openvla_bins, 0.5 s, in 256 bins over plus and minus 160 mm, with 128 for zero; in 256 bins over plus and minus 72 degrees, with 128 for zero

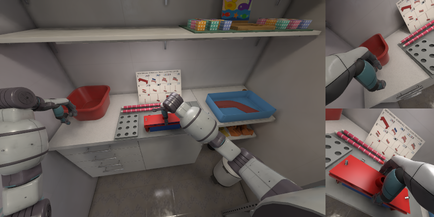R 16 66 785, 1 75 66, -14 -65 75, 84, tips 21 6 154, 30 110 155, 6 111 155. L -535 53 628, 0 75 66, 13 66 -74, 43, tips 21 -26 153, 30 -89 155, 6 -90 154. Base. Head -8 42. Camera 1552, 0 -74 -67

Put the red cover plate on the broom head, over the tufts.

128 128 128 128 128 128 186 126 97 131 128 150 129 128 138 129 128 128 128 128 128 128 92 128 128 128 128 128 128 128 128 128 128 128 128 128 128
